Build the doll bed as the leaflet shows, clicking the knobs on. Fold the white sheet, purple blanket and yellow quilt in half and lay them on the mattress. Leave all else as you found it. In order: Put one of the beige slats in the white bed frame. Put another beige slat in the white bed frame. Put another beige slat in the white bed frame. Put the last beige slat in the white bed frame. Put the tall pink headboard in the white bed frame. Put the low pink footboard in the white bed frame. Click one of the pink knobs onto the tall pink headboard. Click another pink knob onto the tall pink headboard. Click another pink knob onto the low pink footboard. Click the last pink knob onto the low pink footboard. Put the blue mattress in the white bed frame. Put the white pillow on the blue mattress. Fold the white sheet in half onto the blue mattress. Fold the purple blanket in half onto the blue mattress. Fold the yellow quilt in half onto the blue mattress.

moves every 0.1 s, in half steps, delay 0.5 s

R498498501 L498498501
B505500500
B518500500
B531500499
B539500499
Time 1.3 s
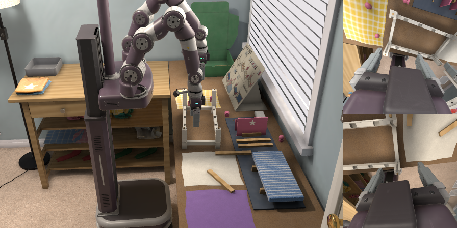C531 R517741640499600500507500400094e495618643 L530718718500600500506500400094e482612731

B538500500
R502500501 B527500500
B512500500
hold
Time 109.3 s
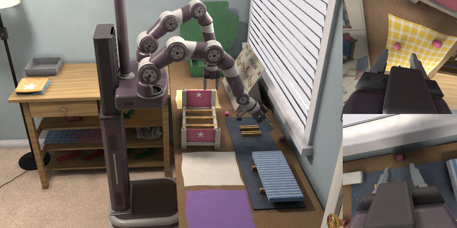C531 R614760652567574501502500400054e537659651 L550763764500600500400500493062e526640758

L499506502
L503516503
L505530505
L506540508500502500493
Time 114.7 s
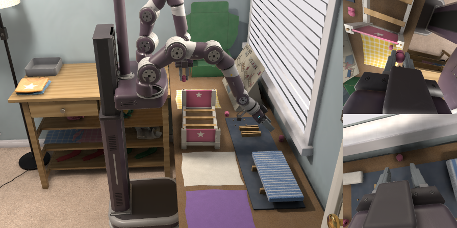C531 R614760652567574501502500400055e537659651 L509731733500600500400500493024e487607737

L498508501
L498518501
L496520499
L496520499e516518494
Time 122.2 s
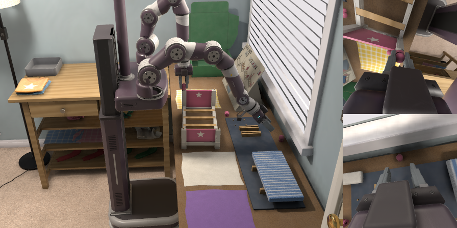C531 R614760652567574501502500400055e537660651 L509743732500600500400500493024e497616734

L496504501
L498504501
L498504501
L498504501
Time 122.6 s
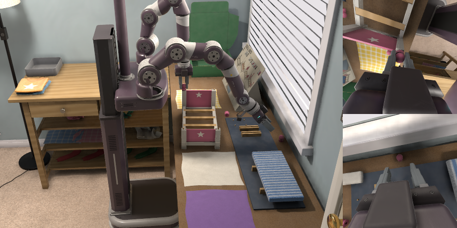C531 R614760652567574501502500400055e537660651 L509743732500600500400500493024e497617734

L498506499
hold
L498508499
hold
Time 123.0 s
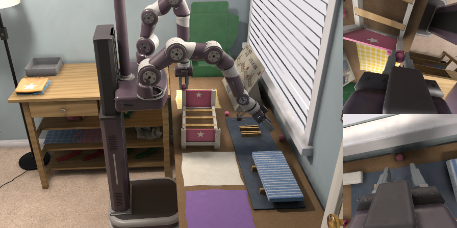C531 R614760652567574501502500400055e537660651 L509744732500600500400500493024e498617734

L499508502
hold
L498500499
hold
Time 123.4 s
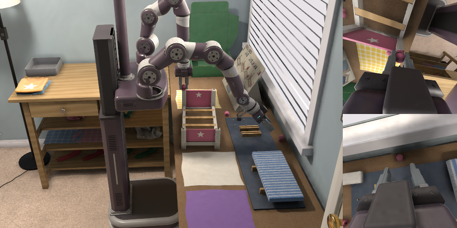C531 R614760652567574501502500400055e537660651 L509744732500600500400500493024e498617734

hold
hold
hold
L500496500
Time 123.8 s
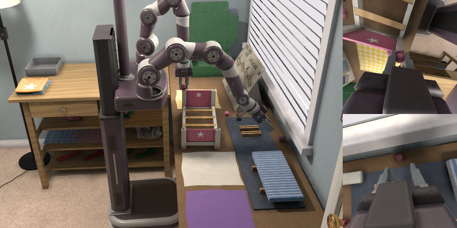C531 R613760652567574501502500400055e537660651 L509744732500600500400500493024e497618734

L499494502
hold
L498496499
hold
hold
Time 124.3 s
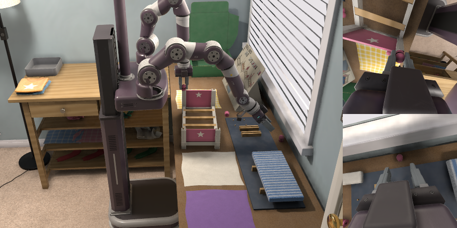C531 R614760652567574501502500400055e537660651 L508744732500600500400500493024e497617734

hold
hold
hold
L498498499
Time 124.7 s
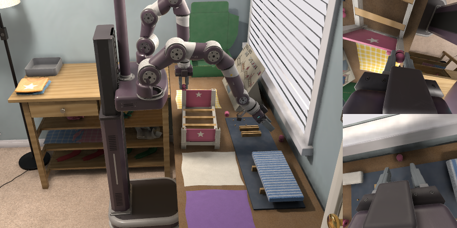C531 R614760652567574501502500400055e537660651 L509744732500600500400500493024e497617734

L498500499
Le494502500
L498498499500500500524
hold
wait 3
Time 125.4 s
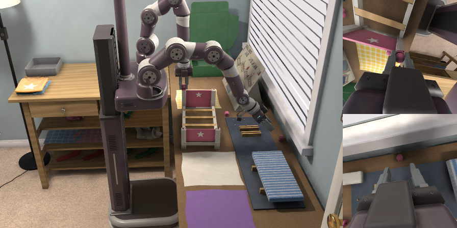C531 R614760652567574501502500400055e537660651 L508744732500600500400500493024e498617734

hold
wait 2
L500492500e507494498
L500486500e500488500
L498480501e485486502
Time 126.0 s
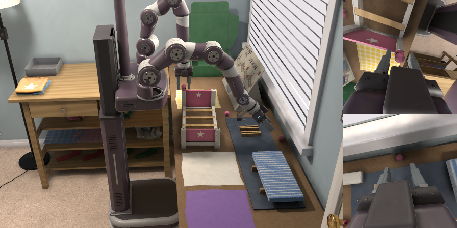C531 R614760652567574501502500400055e537660651 L508744732500600500400500493048e497617734

L496476501e469482506
L498468501
L498466501
L498468499
L498476499500500500500
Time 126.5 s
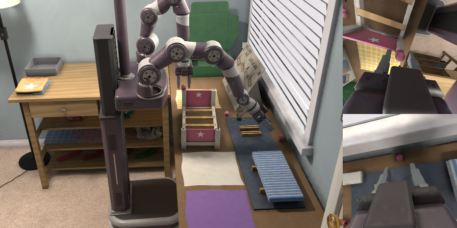C531 R614761652567574501502500400055e537660651 L509742732500600500400500493048e497616734

hold
L498496499
hold
hold
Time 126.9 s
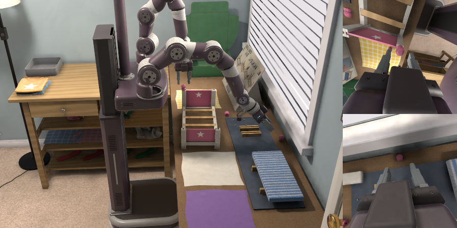C531 R614760652567574501502500400055e537660651 L509735732500600500400500493048e489611736

L502498501500494500500
R500500500 L506498500500488500500
R502502501 L513498497500480500500
R502502501 L520498495500472500500
R502502501 L522498496500468500500
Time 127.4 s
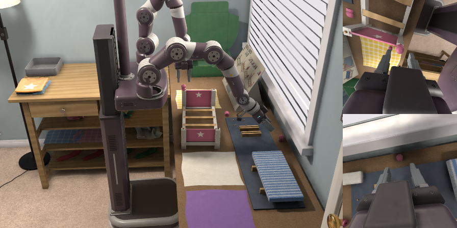C531 R614760652567574501502500400055e537660651 L509733732500600500400500493048e486609737

R502502501 L522498496501466498500
R502502501 L522498496501466498500
R500502500500500500503 L522498496500466500500
R500504500 L522498496500468500500
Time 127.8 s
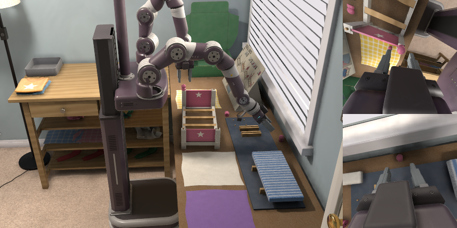C531 R614761652567574501502500400055e537660651 L510733731500600500401500484048e487610737

R502504501500500500496 L524498494500468500500
R502502501 L524498494500466500500
R502502501 L522498496501466498504
R502502501 L522498496501466498500
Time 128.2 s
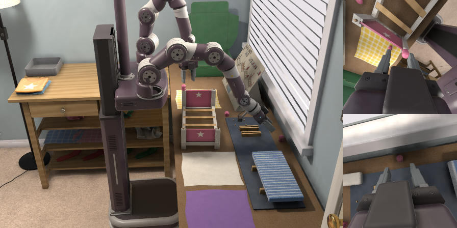C531 R615762652567574501502500400055e538661651 L516732730500600500408500460048e489610736

R502502501 L522498496500466500497
R504502501 L522498496500468500500
R504502501 L522498496500468500500
R502502501 L524498494500466500500
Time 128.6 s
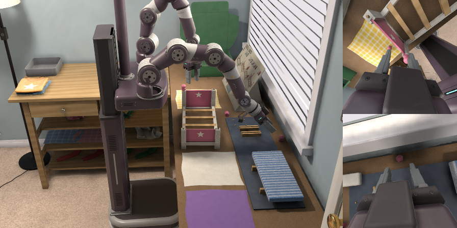C531 R616763652567574501502500400053e538663651 L521732729500600500422500438048e492612735

R502502501 L522498496500466500500
R502502501 L522498496501466498500
R502502501500500500503 L524498496501466498500
R502502501 L522498496500468500500
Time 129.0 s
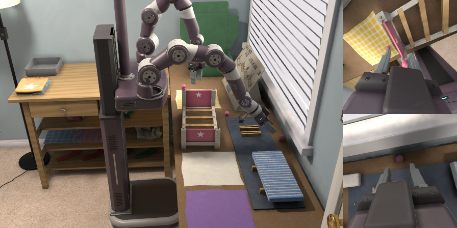C531 R617764652567574501502500400053e539664651 L527732728500600500440500420049e495613735

R502502501500500500495 L522498496500468500500
R502502501 L522498496501466498500
R502502501 L524498496501466498500
R502502501 L524498496498468499500
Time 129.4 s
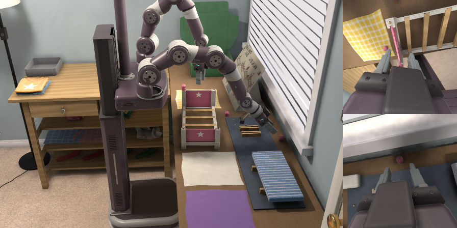C531 R618765652567574501502500400053e539665651 L532732727500600500463500407049e498614734

R502502501 L521502499498468501500
R502502501 L522502502497466503500
R502502501 L523502500497466503500
R502502501 L523502500498468501500
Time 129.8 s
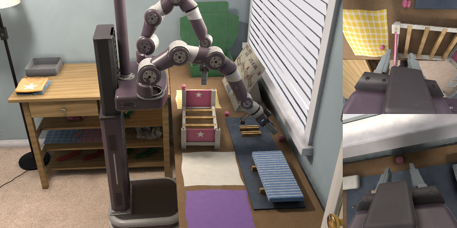C531 R618766652567574501502500400051e539667651 L537732726500600501488501401049e500616734

R502502501 L522504502498468501500
R502500501 L524504502498466501500
R502502501500500500503 L525502500497466503500
R502502501 L522502502499468504500
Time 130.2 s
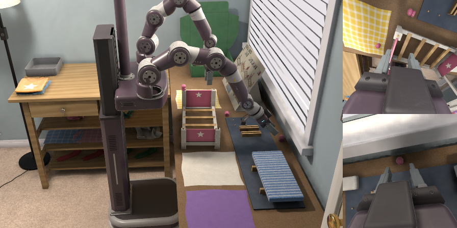C531 R619767652567574501502500400051e540668651 L543732725498600499514499401049e504618734

R502502501501500498496 L522502502499468502500
R502502501 L523504500498466501500
R502502501500500500497 L523502500498466501500
R502502501 L522502502498468501500
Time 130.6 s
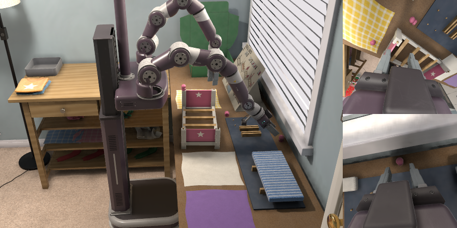C531 R620768652567574501502500400051e540669651 L549734726497600496539498408049e508620735

R502504501 L524504502497466503500
R502502501 L525504500497466503500
R502502501 L525502500498468501500
R502502501 L523502500498468501500
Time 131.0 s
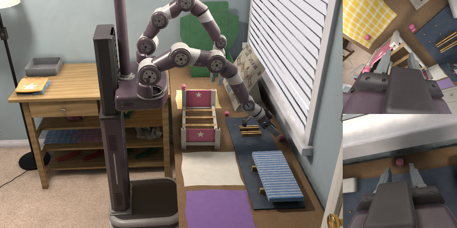C531 R621769652567574502502500400050e540671651 L554735726495600494561498421049e512623735

R502502501 L522504502497466503500
R502502501 L524508502498466501500
R502502501500500500503 L522518504498468501500
R502502501 L519540505495472503500
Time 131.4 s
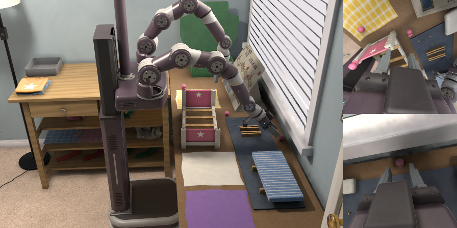C531 R622770653567574502502500400050e541672651 L560736726494599491579499439049e516627737

R502502501500500500496 L517560507493476502500
R502502501 L512566508494480500500
L508564508494482498500
R500500500 L504546507494488498500
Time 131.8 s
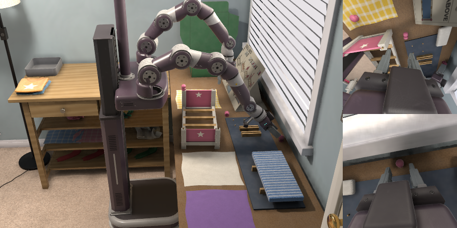C531 R623771653567574502502500400050e541673651 L566737726495599487592500461049e519630738

L503528505496494499500
L499512502
hold
hold
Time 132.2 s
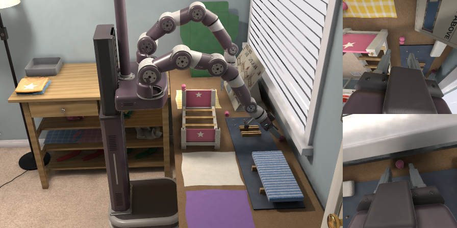C531 R624772653567574502502500400049e541675651 L570749728495598483598501480049e526639740

hold
hold
R500500500500500500503 L499508498500498500500
R502502501 L498522493500498500503
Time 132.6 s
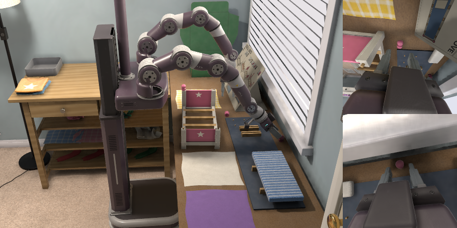C531 R624772653567574502502500400049e542675651 L571756729496598480599501486049e529645741

R504506499499500498495 L499536489
R506510500499500498493 L497548487499498498494
R508512500500500500500 L496556484
R510510501 L498556485501498498493
R508510502 L497552487500498500500
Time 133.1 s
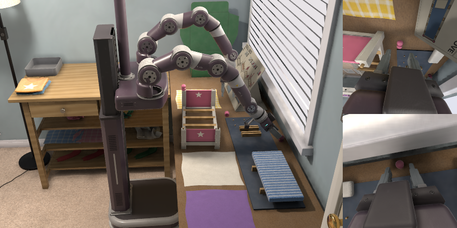C531 R624772653567574502502500400052e542676651 L571757728496598480599501486049e529645741

R506508502 L497544489
R502504501 L498530491499498498500
R500502500 L497518495
R500498500 L497506497
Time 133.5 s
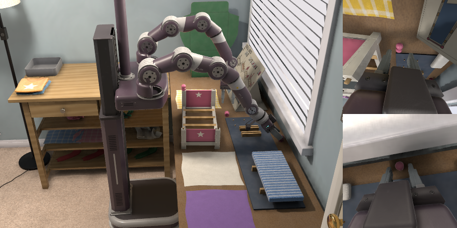C531 R626775653567574501502500400045e542679651 L570767725497598479599500487046e532653740

hold
hold
hold
R500498500 L498500501
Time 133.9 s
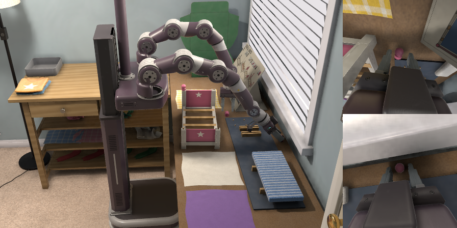C531 R628777653567574501502500400045e542682651 L570777723497598479599500488045e535661738

R502500501 L498502499
R502502501 L498506499
R502502501 L498506499
R502502501 L498506499
R502502501 L498506499
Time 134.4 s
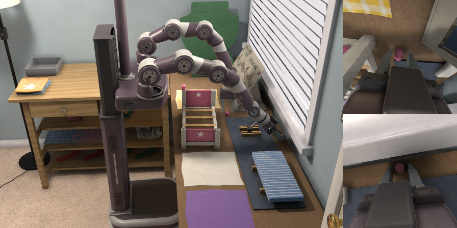C531 R628777653567574501502500400045e543683651 L570778722498598479599500488045e535662737

R502502501 L498506499
R502502501 L498506499
hold
L498500499
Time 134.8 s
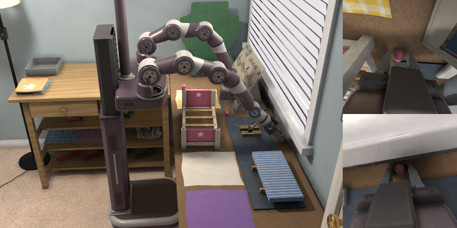C531 R629778653567574501502500400045e543684651 L570780722498598479599500489045e535663737

hold
hold
R498498499500500500488 L498498499500500500488
hold
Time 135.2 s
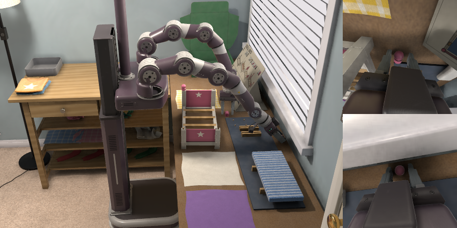C531 R630779653567574501502500400045e543686651 L570782722498598479599500489045e535665737

hold
hold
R498498501500500500491 L498498501500500500491
hold
hold
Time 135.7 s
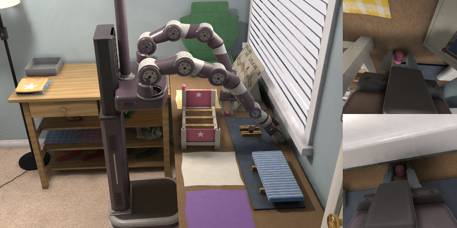C531 R630779653567574501502500400033e543686651 L570782722498598479599500489033e535665737

R498496499501500498490 L498498499500500500490
R498496499501500498490 L498498499500500500490
R498496499500500500490 L498498499500500500490
hold
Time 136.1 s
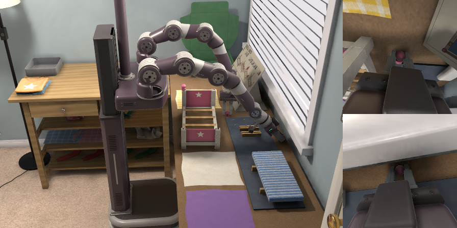C531 R630779653567574501502500400024e543686651 L570782722498598479599500489025e535665737

hold
R498498501
hold
hold
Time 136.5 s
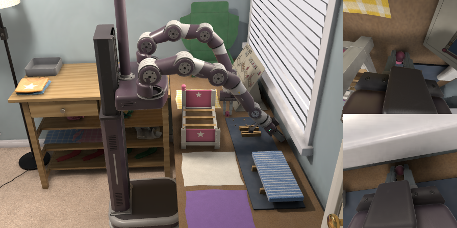C531 R630779653567574501502500400024e543686651 L570782722498598479599500489024e535665737

hold
R494490500 L498484501
R488484499 L499468502
R482474499 L501448504
R474470497 L499434504
R470468496 L501424504
R466470495 L501422502
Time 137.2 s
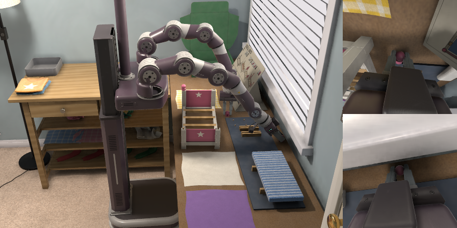C531 R630779653567574501502500400024e543686651 L570782722497598479599500489024e535665737

R466470497 L505430497501500498500
R464472496500502500500 L508444488501502496500
R462472496 L516464473500504485500
R462472496 L523484461500506475500
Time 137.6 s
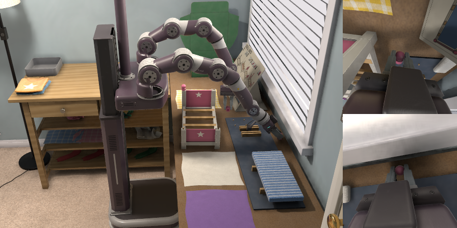C531 R627774653567574501502500400024e542679651 L571771722498598479599499489024e533656738

R462474496499502502500 L524496457502506471500
R462474496 L524498457504506470500
R462474496 L521496462506506469500
R464474494500502500500 L517494469510504472500
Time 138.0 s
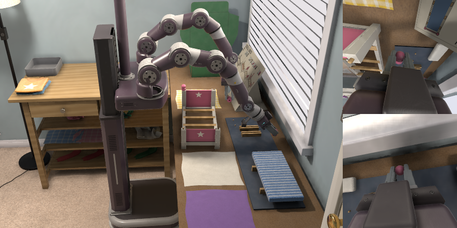C531 R619768652568574501502500400024e540669651 L572757722500598479599498488024e529645737

R470478496 L509494482510502478500
R476482498 L509492490511502482500e506488477
R480486499 L508492492510502486500
R480486499 L505494491510502486500
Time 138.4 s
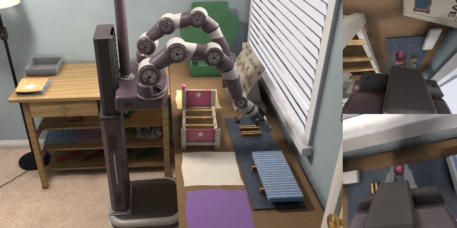C531 R611763651567574500501500400024e536660651 L578755712518596480596479483024e526643731

R470482496 L499494496515502483500
R462474494500502500500 L498486501522502481500
R458476493 L492486508526500480500
R458480495500502500500 L491484512526500482500
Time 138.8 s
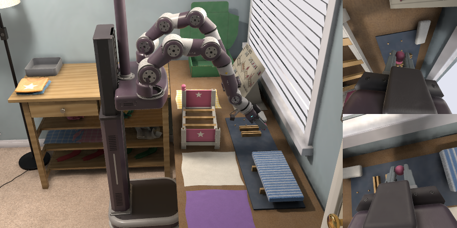C531 R604758650567574500500500400024e534654650 L581754708534593487591464479024e525641725

R460482493500502500500 L488484515527500485500
R458482493 L485482519528500487500
R458482493500502500500 L484480521528500487500
R456482492500504500500 L482478522530498489500
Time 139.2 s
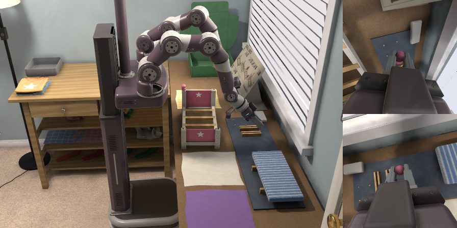C531 R598754649567574499499500400024e531648650 L582752706545589496585456472024e525638719

R458482493 L477478523529498491500
R462486494 L480480521527500493500
R480492497 L488490513516500496500
L496496505
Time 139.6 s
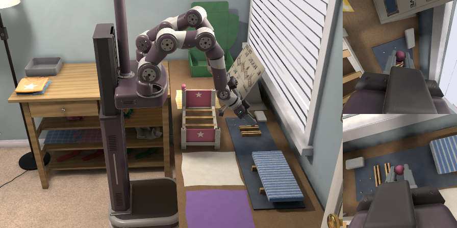C531 R589750648567574499498500400024e527643649 L579748709555582514580453463024e522637713

R499498502
hold
R492496500 L495496505502500499500
R476490498500502500500 L484486512516500496500
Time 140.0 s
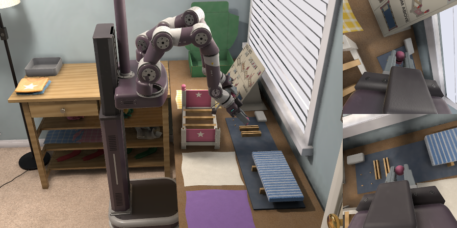C531 R580747646568574498497500400024e523638648 L575744714561573531577456453024e519636708

R462484494 L475478522526498495500
R456482492500502500500 L472476526530498496500
R458482493 L470476527530498496500
R458484493498502499500 L470476527532498496500
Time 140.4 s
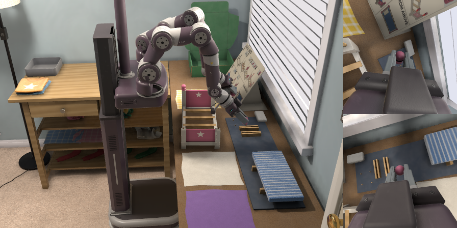C531 R580747646567574498496500400024e522638648 L575744715561573532577457452024e518636708

R458484493 L470478527532498498500
R458482493500502500500 L468478525532496498500
R458482493500504500500 L467478524532496498500
R456486494 L467478524532498498500
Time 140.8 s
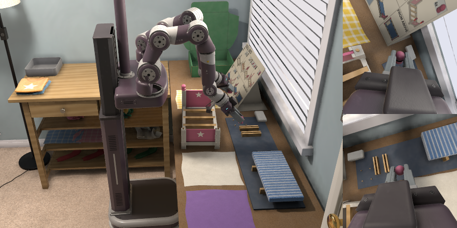C531 R573744644567574497495500400024e519634647 L571740718563565543576463446024e516636705

R456488494 L467478522531498500500
R455490496 L465478522531496500500
R457494499 L466478520531496500500
R461498500500502500500 L471480517527496499500
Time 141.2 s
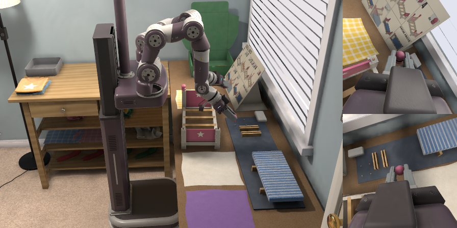C531 R564741643568574496494500400024e514630646 L565735724563552558576475440024e514638700

R468500502 L475484514523496500500
R477500502 L482490512516498500500
R485500502 L488494507508498500500
R494498500
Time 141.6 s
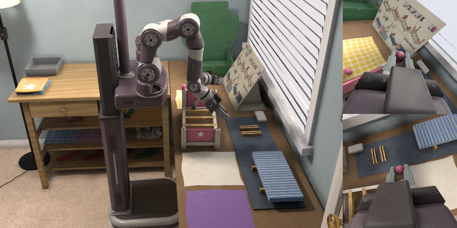C531 R555738641567574495493500400024e509627645 L558730728562537569577489437024e512641696

hold
L499498502500500500500
hold
hold
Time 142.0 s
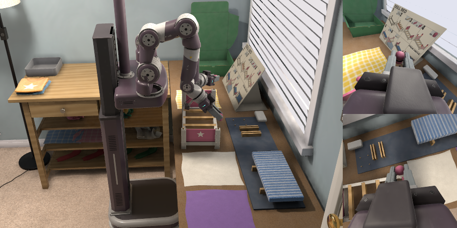C531 R548738641567574494492500400024e508627645 L553727731560524576578500438024e511644692

hold
hold
hold
R497498503
hold
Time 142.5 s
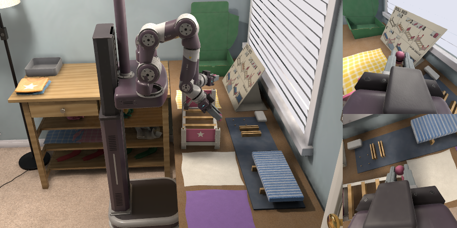C531 R547738641567574494492500400024e508627645 L552727731560523577579501438024e511645692

R497498503
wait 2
R498514501 L497516503
R498530501499500502500 L497532503
R500530500 L498532501
R500522500 L498524501
R496512501 L498512501
